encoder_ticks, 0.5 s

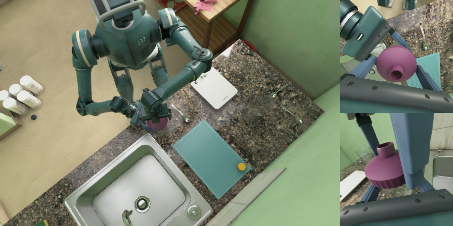R joints 40 21 -38 120 -138 57 10, 494 32 1054, 59 76 -27, 79 -61 -1, 78. L joints 109 13 -86 74 -76 103 -124, 494 32 1104, 2 0 -100, 11 99 1, 104. Torso joints 363. Base. Camera 819 43 2074, -33 5 -94, 27 96 -4
2504,2287,1617,3415,474,2700,2163,78,3287,2200,1072,2887,1188,3217,638,104,363,0,0,2048

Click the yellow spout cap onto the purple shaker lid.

2505,2286,1617,3414,474,2700,2163,64,3364,2178,1027,2797,1259,3243,774,64,363,0,0,2048
